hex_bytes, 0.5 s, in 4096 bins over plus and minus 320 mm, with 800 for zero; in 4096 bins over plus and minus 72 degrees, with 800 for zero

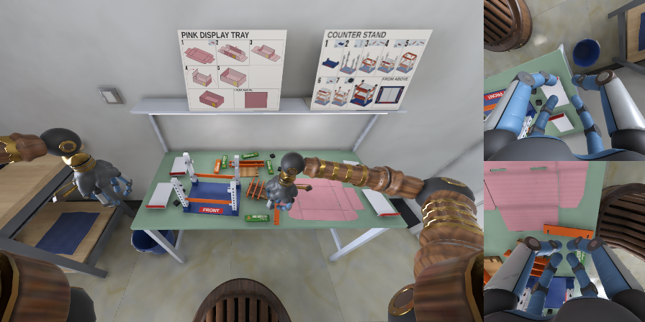R 160 693 388, -6 100 1, -74 -4 -67, 20, tips 0 -20 178, 20 0 178, 0 20 178, -19 0 178. L -518 578 361, 0 100 0, -91 0 -42, 47, tips 0 33 179, 33 0 179, 0 -33 179, -33 0 179. Base. Head 0 46. Camera 765, 0 72 69, 100 0 0

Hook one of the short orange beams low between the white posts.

7EC7FF7E68298397CEE828007F98078117FD80E80080780D7F07FC80E8068017FC800800800C20800800800800800800800800800800800800800800800800800
